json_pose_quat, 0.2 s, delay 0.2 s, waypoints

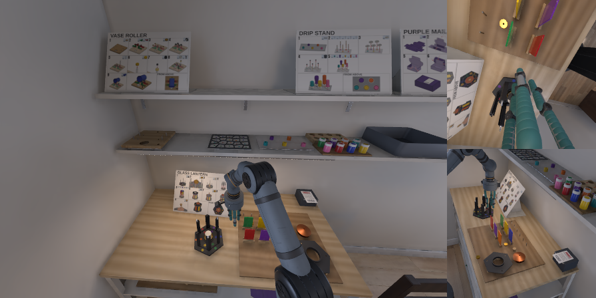R 594 139 168, 2 -6 -100, -48 -88 5, 34. Base. Camera 32 174 918, 88 5 -47, 5 -100 0
{"arm": {"position": [0.594, 0.139, 0.168], "rotation": [0.027, 0.969, -0.245, 0.015], "gripper": 0.034}, "base": [0.000, 0.000, 0.000]}

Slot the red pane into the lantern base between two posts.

{"arm": {"position": [0.582, 0.087, 0.159], "rotation": [0.013, 0.999, 0.045, 0.001]}, "base": [0.001, 0.000, 0.000]}
